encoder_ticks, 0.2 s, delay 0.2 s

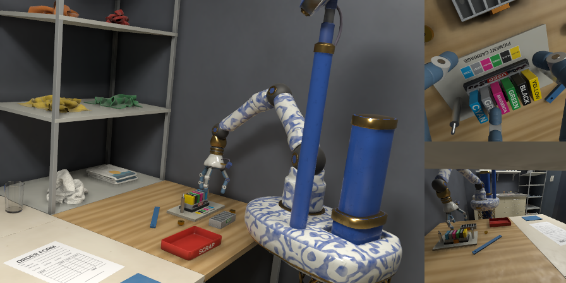R joints 23 51 30 89 -17 53 -53, 552 16 113, -12 18 -98, 46 88 10, 96, tips 0 -56 147, 48 27 146, -49 28 147. Torso joints 525. Base. Camera -920 1199 687, 77 -61 -19, -60 -79 10
2315,2633,2393,3060,1857,2645,1441,96,0,-56,147,48,27,146,-49,28,147,525,0,0,2048

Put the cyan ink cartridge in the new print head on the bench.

2290,2754,2391,2797,1921,2783,1473,96,0,-55,147,49,27,146,-49,28,147,525,0,0,2048
